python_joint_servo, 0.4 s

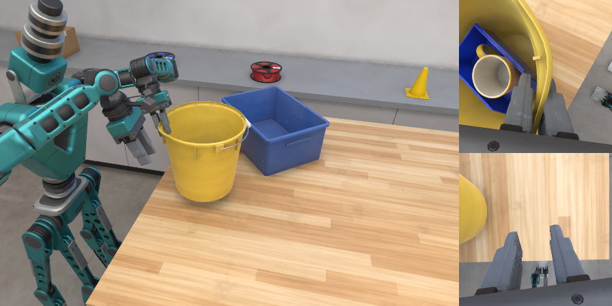R joints 123 43 -90 101 -79 94 51, 472 -172 352, 38 5 -93, 13 -99 0, 33. L joints 94 34 -65 117 -95 96 5, 422 62 274, 36 -23 -90, -92 -26 -30, 13. Torso joints 263. Camera 829 -829 871, -17 80 -58, 98 22 1
right.servo_j([2.147, 0.754, -1.567, 1.759, -1.385, 1.637, 0.893])
right.gripper.move(0.033)
left.servo_j([1.636, 0.587, -1.138, 2.034, -1.650, 1.681, 0.083])
left.gripper.move(0.013)
torso.move(0.263)

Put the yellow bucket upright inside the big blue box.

right.servo_j([2.147, 0.756, -1.567, 1.764, -1.385, 1.636, 0.896])
left.servo_j([1.862, 0.560, -1.136, 1.808, -1.541, 1.766, 0.006])
left.gripper.move(0.000)
